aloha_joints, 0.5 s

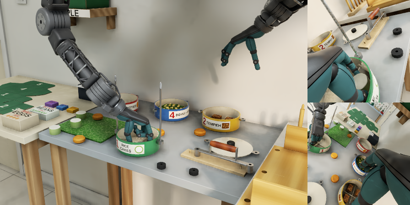R joints -5 76 -32 122 93 -48 -69, 299 -259 1041, 0 0 -100, -1 100 0, 96, tips 15 -12 123, 21 106 124, 4 106 125, -13 107 122. L joints 3 26 -105 86 -54 -44 97, 27 -27 790, -4 -15 -99, -73 68 -7, 20, tips 16 -22 124, 15 -71 125, 6 -44 68, -10 -41 60. Torso joints 605. Base. Camera -814 -603 1294, 80 50 -33, 53 -85 0
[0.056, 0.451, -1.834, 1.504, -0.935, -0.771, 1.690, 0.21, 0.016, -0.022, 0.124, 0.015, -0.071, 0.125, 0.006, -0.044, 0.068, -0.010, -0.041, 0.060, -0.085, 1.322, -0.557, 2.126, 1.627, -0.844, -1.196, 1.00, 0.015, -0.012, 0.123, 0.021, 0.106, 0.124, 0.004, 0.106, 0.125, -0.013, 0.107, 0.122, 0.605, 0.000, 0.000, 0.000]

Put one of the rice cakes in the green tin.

[0.057, 0.452, -1.834, 1.506, -0.932, -0.772, 1.687, 0.25, 0.015, -0.019, 0.124, 0.015, -0.074, 0.125, 0.006, -0.044, 0.069, -0.010, -0.041, 0.061, -0.084, 1.321, -0.557, 2.125, 1.627, -0.844, -1.196, 1.00, 0.015, -0.012, 0.123, 0.021, 0.106, 0.124, 0.004, 0.106, 0.125, -0.013, 0.107, 0.122, 0.605, 0.000, 0.000, 0.000]
